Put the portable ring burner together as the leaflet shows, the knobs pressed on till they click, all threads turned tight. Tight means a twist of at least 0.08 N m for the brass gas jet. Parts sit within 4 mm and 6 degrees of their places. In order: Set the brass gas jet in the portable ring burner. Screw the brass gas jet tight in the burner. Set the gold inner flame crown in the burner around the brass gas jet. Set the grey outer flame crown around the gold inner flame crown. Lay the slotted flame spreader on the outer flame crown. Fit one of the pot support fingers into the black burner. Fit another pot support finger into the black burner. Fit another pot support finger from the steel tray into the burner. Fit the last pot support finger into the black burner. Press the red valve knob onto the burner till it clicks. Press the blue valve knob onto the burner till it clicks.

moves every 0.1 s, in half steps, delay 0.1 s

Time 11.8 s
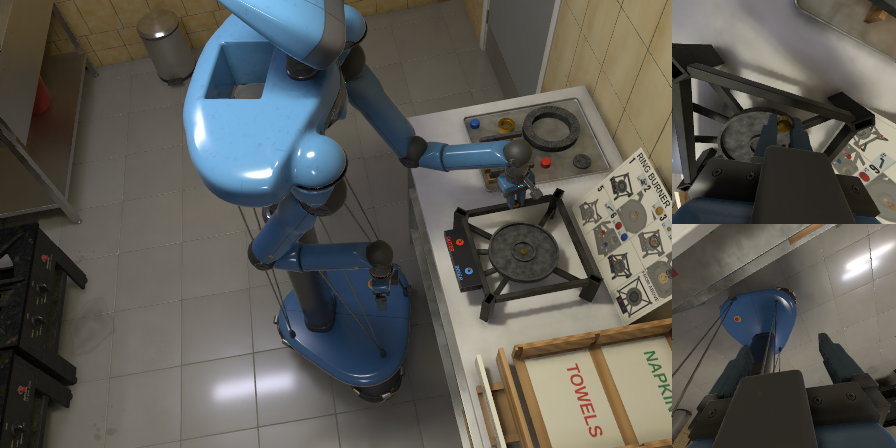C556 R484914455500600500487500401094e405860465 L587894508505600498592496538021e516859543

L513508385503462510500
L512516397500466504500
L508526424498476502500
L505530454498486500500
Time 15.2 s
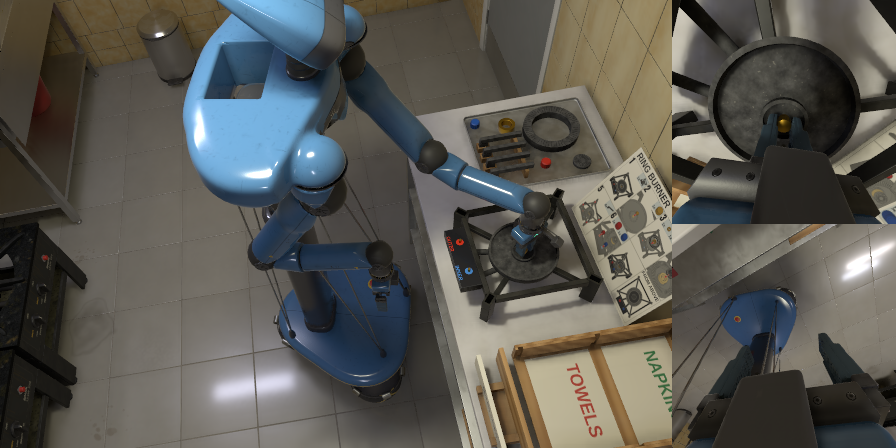C556 R484914455500600500487500401094e405860465 L590909483500600500586500550021e524847528

L500500502500604500500
L500500502498614500500
L500500502498616500500
L500500502500616500500
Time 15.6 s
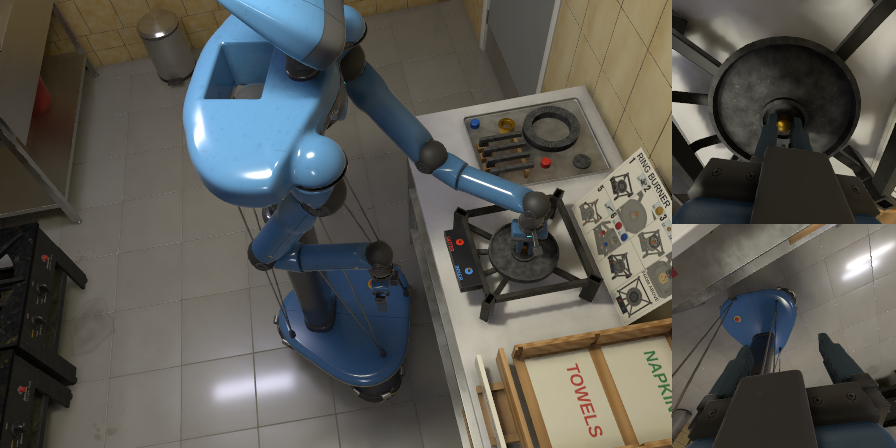C556 R484914455500600500487500401094e405860465 L590909483500600499593500464021e524847528

L500500502500616498500
L500500502498616500500
L502500502500616500500
L502500502500616498500
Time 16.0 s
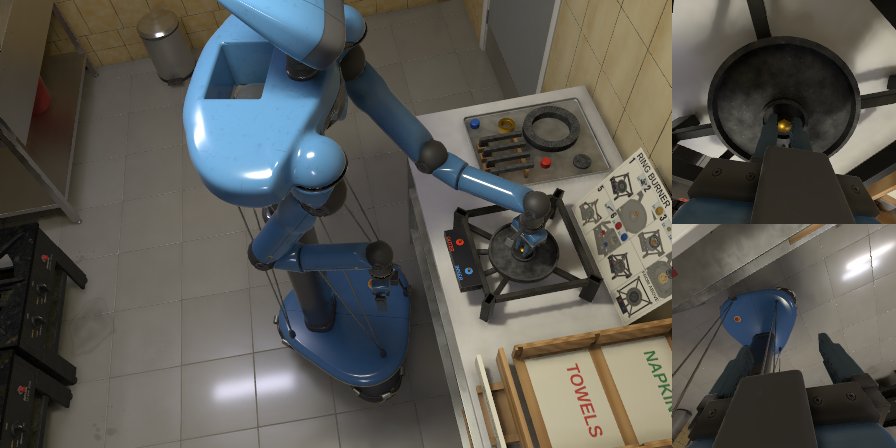C556 R484914455500600500487500401094e405860465 L589909483499600499532500405021e524847528

L502500502498616498500
L502500502498616500500
L502500502500616500500
L502500502498616500500
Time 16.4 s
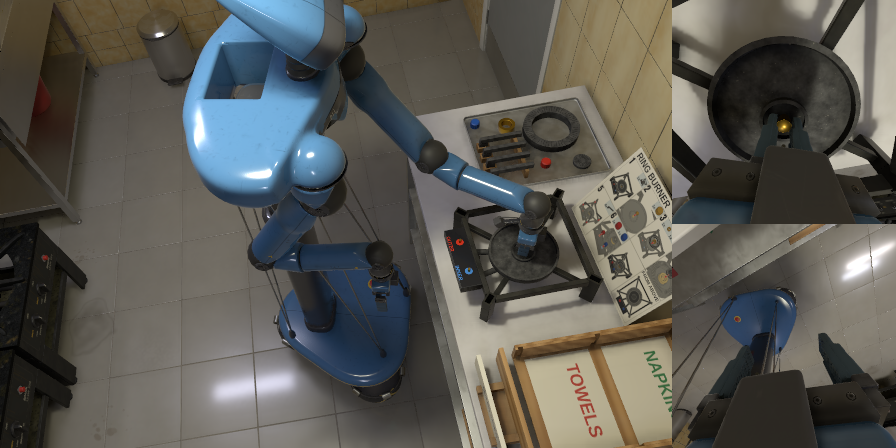C556 R484914455500600500487500401094e405860465 L589909483499600500447499415021e524846528

L502500502498616500500
L502498502498616500500
L504498502500616500500
L502498500500616500500
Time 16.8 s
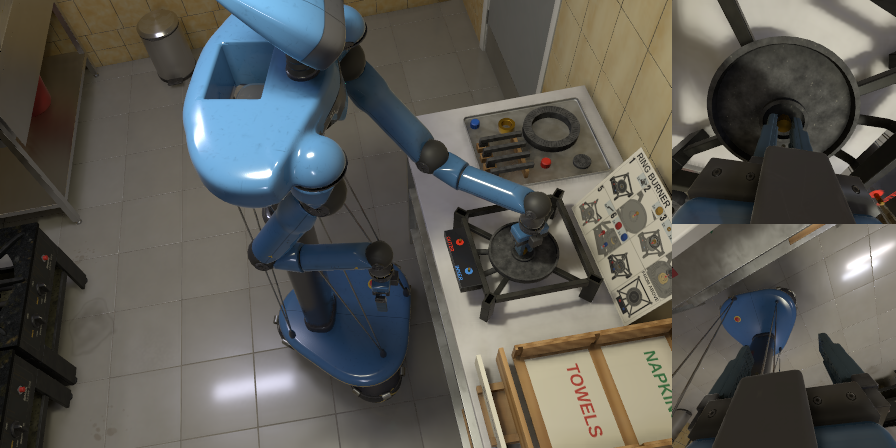C556 R484914455500600500487500401094e405860465 L590909483499600500403499476021e524846528

L502498500498616500500
L502498500498616500500
L502496500498616500500
L502496500500616498500
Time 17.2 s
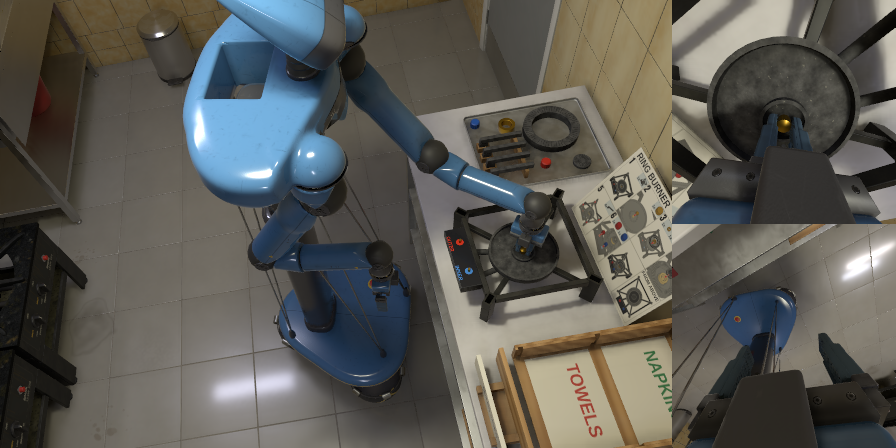C556 R484914455500600500487500401094e405860465 L590909483499600500427499568021e524846528

L502496500500616498500
L502496500498616500500
L502496500498612500500
L502496500498594498500
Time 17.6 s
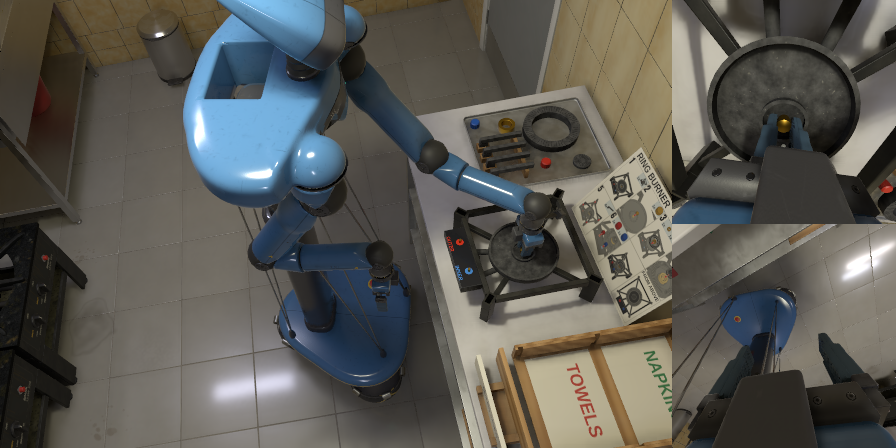C556 R484914455500600500487500401094e405860465 L590909483499600501494499600021e524846528

L500494500498570498500
L500494500498538500500
L500494500500512500500
hold
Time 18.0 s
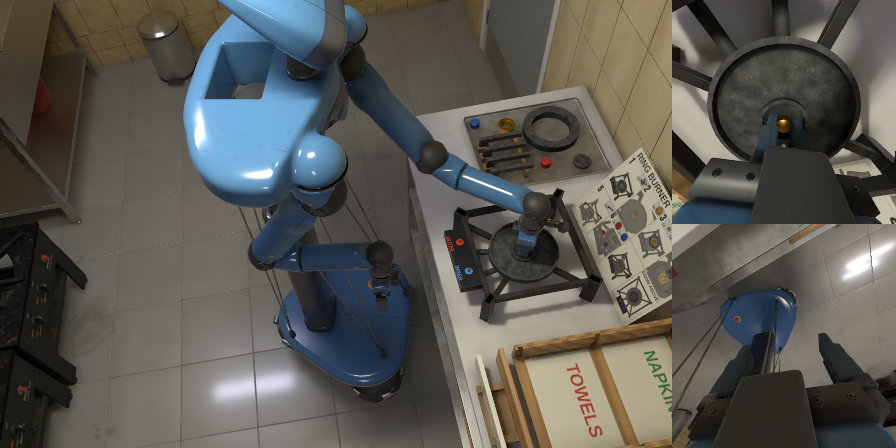C556 R484914455500600500487500401094e405860465 L590909483500600500536500593020e524847528

hold
L498498500
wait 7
L500498500500500500510
L500498500500500500508
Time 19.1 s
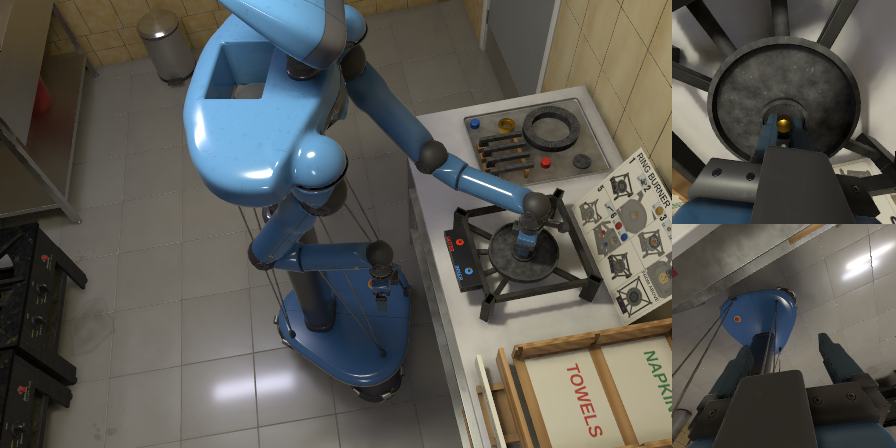C556 R484914455500600500487500401094e405860465 L590909483500600501536499593020e524847528

hold
hold
hold
hold
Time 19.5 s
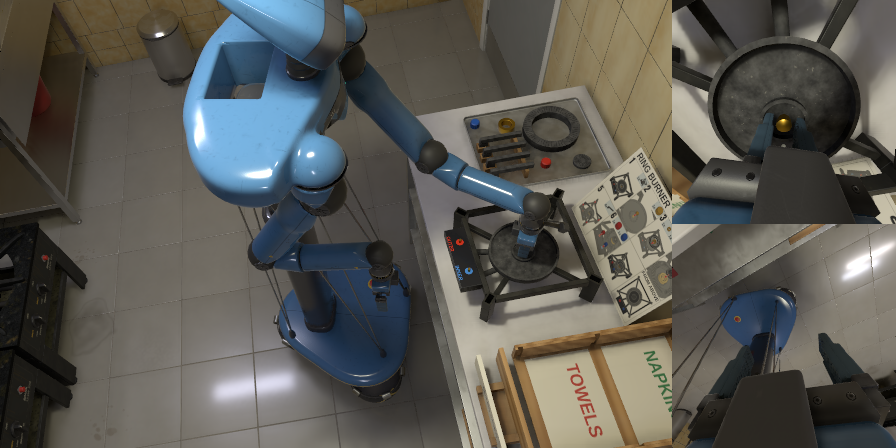C556 R484914455500600500487500401094e405860465 L590909483500600500536499593028e524847528

L498500500500494500500
L500498502500472500500
L500498502500442500500
L500498502500414500500
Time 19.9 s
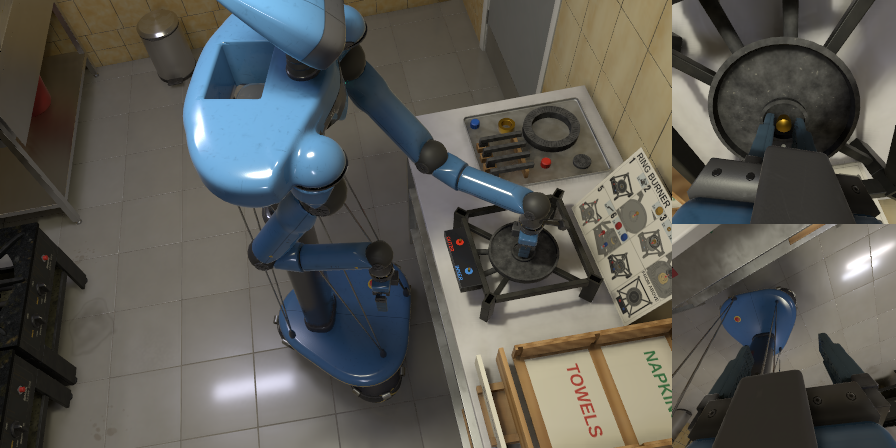C556 R484914455500600500487500401094e405860465 L590909483500600500522499598028e524847528

L500498502500394500500
L500498500500386500500
L498500500500384500500
L498500500500384500500
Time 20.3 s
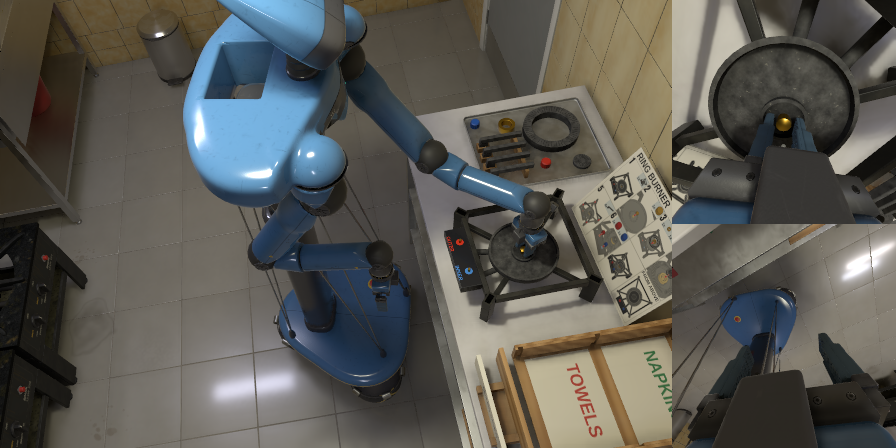C556 R484914455500600500487500401094e405860465 L590909483500600500445500584028e524847528

L500500500500384502500
L500498500500384502500
L500500502502384500500
L498500502502384500500
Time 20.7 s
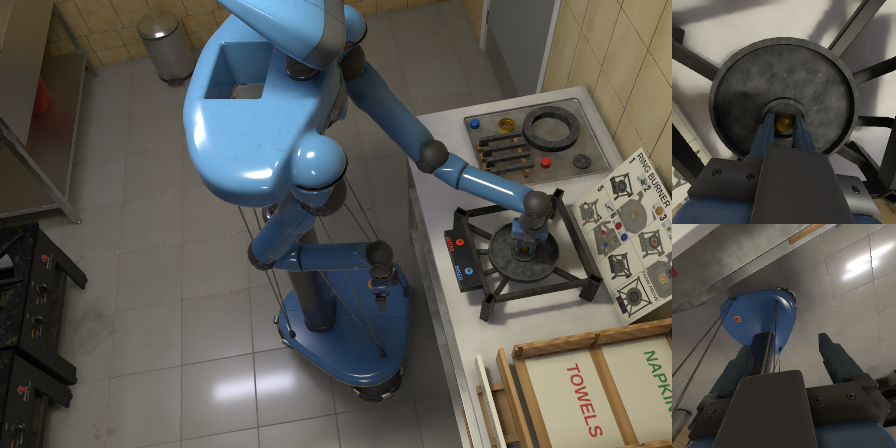C556 R484914455500600500487500401094e405860465 L590909483499600500400499500028e524846528

L498500500500384500500
L498500498500384500500
L500500500500384500500
L500498500500384500500
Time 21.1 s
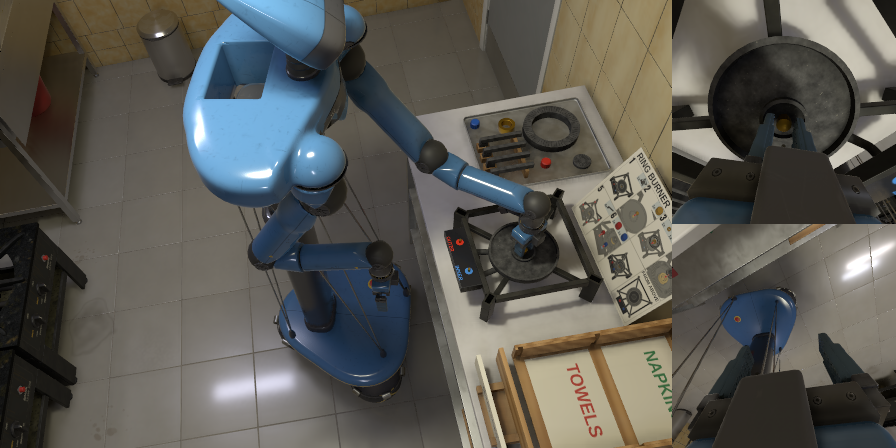C556 R484914455500600500487500401094e405860465 L589909483499600500436499423028e524847528

L500498500500384500500
L500498500500384502500
L500498500500386502500
L500498500502384500500
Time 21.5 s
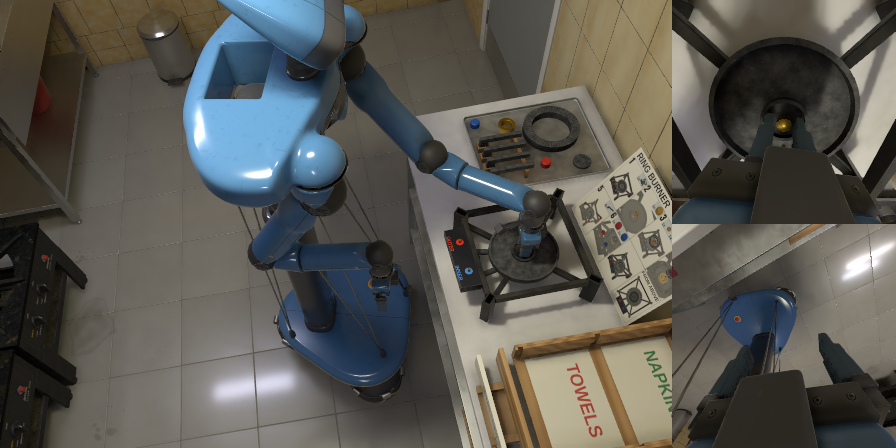C556 R484914455500600500487500401094e405860465 L590909483499600499508499400028e524847529

L500500500502384500500
L500500500500384500500
L500500500500384500500
L500498500500384500500
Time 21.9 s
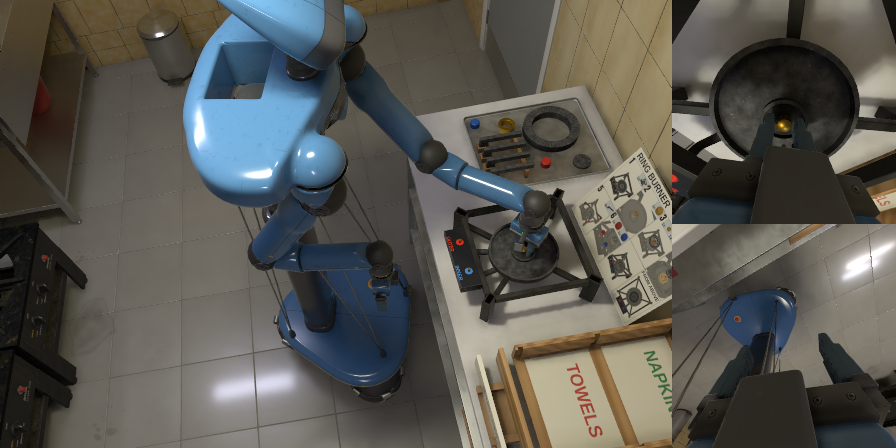C556 R484914455500600500487500401094e405860465 L590909483499600499587500452028e524847529

L500498500500384500500
L500500500500384500500
L500500500502390500500
L500498500502410500500
